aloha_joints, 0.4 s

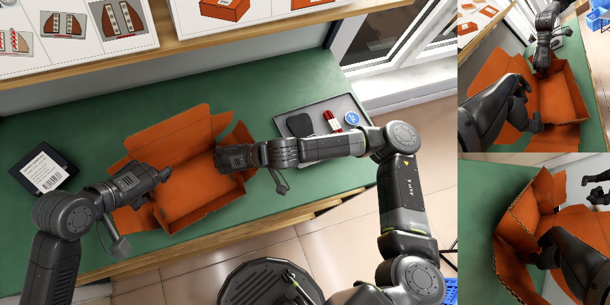R joints 91 51 -77 117 63 -53 -18, 547 -121 897, 60 -12 -79, 21 98 1, 0, tips 12 43 124, 16 54 125, 6 45 63, -10 43 56, -22 42 51. L joints 109 39 -76 85 118 -71 -32, 537 84 1018, 4 -13 -99, -17 98 -14, 30, tips 16 -16 107, 16 -78 108, 6 -44 74, -10 -40 66, -21 -39 60. Torso joints 176. Base. Camera 308 65 1652, 29 -26 -92, -61 -79 3
[1.898, 0.676, -1.327, 1.483, 2.063, -1.235, -0.567, 0.31, 0.016, -0.016, 0.107, 0.016, -0.078, 0.108, 0.006, -0.044, 0.074, -0.010, -0.040, 0.066, -0.021, -0.039, 0.060, 1.595, 0.892, -1.343, 2.045, 1.094, -0.921, -0.316, 0.00, 0.012, 0.043, 0.124, 0.016, 0.054, 0.125, 0.006, 0.045, 0.063, -0.010, 0.043, 0.056, -0.022, 0.042, 0.051, 0.176, 0.000, 0.000, 0.000]

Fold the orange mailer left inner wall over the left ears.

[1.804, 0.959, -1.246, 1.562, 2.156, -1.153, -0.661, 0.31, 0.016, -0.016, 0.107, 0.016, -0.077, 0.107, 0.006, -0.044, 0.074, -0.010, -0.040, 0.066, -0.021, -0.039, 0.060, 1.576, 0.881, -1.362, 2.022, 1.095, -0.914, -0.331, 0.00, 0.019, 0.076, 0.105, 0.024, 0.021, 0.106, 0.006, 0.045, 0.063, -0.010, 0.043, 0.056, -0.022, 0.042, 0.052, 0.176, 0.000, 0.000, 0.000]
